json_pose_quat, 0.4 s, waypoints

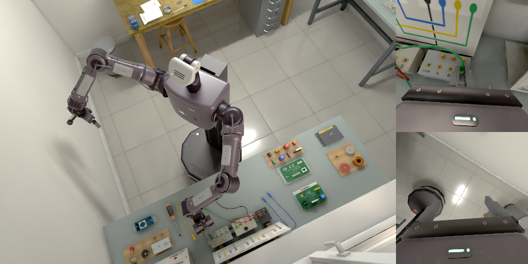R 403 -592 211, 0 0 -100, 0 -100 0, 110. L 576 384 58, 32 66 -68, 90 -44 0, 11. Base. Camera 585 482 1729, -28 -28 -92, -54 84 -9
{"right": {"position": [0.403, -0.592, 0.211], "rotation": [0.001, -1.000, 0.000, 0.001], "gripper": 0.110}, "left": {"position": [0.576, 0.384, 0.058], "rotation": [0.212, -0.777, -0.487, -0.339], "gripper": 0.011}, "base": [0.000, 0.000, 0.000]}

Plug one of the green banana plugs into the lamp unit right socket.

{"left": {"position": [0.577, 0.384, 0.058], "rotation": [0.212, -0.778, -0.487, -0.337], "gripper": 0.026}}
